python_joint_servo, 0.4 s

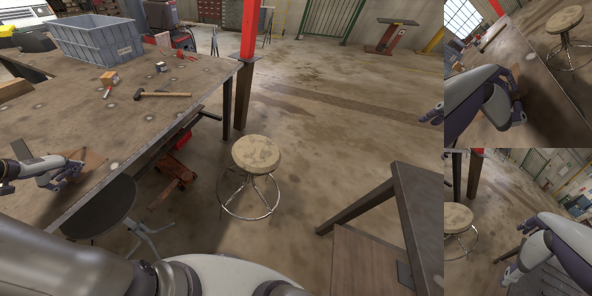R joints -14 -14 96 -40 71 33, 353 -402 279, 0 0 -100, 93 -37 0, 106, tips 16 -12 136, 28 115 137, 5 116 138, -18 116 134. L joints 60 6 96 32 55 -93, 262 588 0, 0 0 -100, -97 23 0, 4, tips 17 -32 113, 25 -70 114, 6 -36 98, -11 -30 88. Camera 48 11 503, 67 10 -74, 15 -99 0
right.servo_j([-0.244, -0.247, 1.679, -0.694, 1.236, 0.585])
right.gripper.move(0.106)
right.move_thumb(0.016, -0.012, 0.136)
right.move_index(0.028, 0.115, 0.137)
right.move_middle(0.005, 0.116, 0.138)
right.move_ring(-0.018, 0.116, 0.134)
left.servo_j([1.048, 0.111, 1.668, 0.560, 0.957, -1.623])
left.gripper.move(0.004)
left.move_thumb(0.017, -0.032, 0.113)
left.move_index(0.025, -0.070, 0.114)
left.move_middle(0.006, -0.036, 0.098)
left.move_ring(-0.011, -0.030, 0.088)

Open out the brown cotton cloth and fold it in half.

left.servo_j([1.048, 0.115, 1.670, 0.562, 0.954, -1.629])
left.gripper.move(0.000)
left.move_thumb(0.017, -0.037, 0.113)
left.move_index(0.025, -0.064, 0.115)
left.move_middle(0.005, -0.036, 0.098)
left.move_ring(-0.011, -0.031, 0.088)
